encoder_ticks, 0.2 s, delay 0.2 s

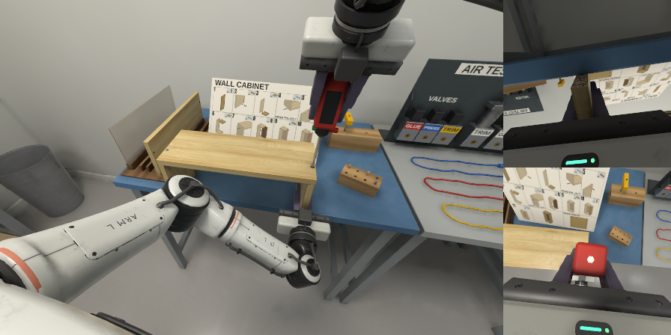R joints 112 10 -83 79 -93 94 -116, 545 5 316, 42 3 -91, 10 -100 1, 42. L joints 63 1 -118 76 -20 -96 -58, 599 12 39, 99 14 0, -14 99 0, 16. Torso joints 396. Base. Camera 148 27 503, 70 24 -67, 33 -94 0
3322,2161,1105,2952,986,3118,727,42,2765,2056,703,2916,1825,954,1384,16,396,0,0,2048

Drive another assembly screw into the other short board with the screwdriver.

3314,2158,1093,2955,979,3116,752,32,2764,2051,710,2913,1833,944,1372,0,396,0,0,2048
